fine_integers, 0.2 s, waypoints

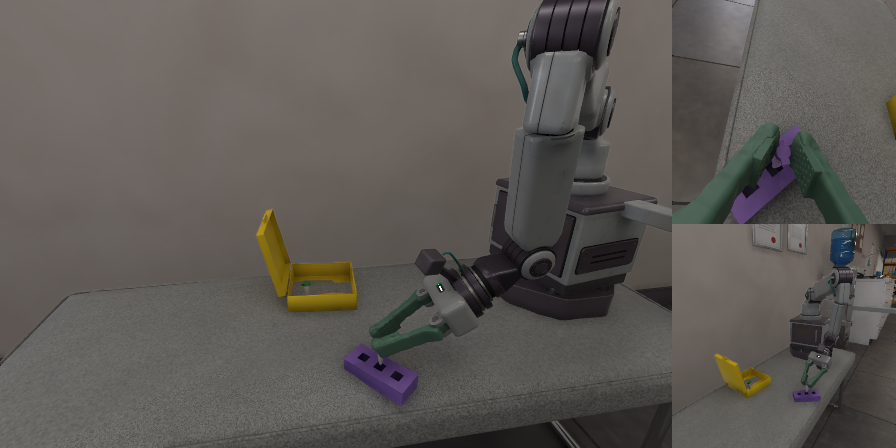R 423 122 71, 79 -23 -57, -27 -96 0, 10. Camera 600 477 395, -28 -89 -37, -95 30 -1
42326,12231,7143,26501,-3724,13866,998

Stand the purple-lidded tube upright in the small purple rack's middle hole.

42309,12238,6133,26504,-3722,13872,742
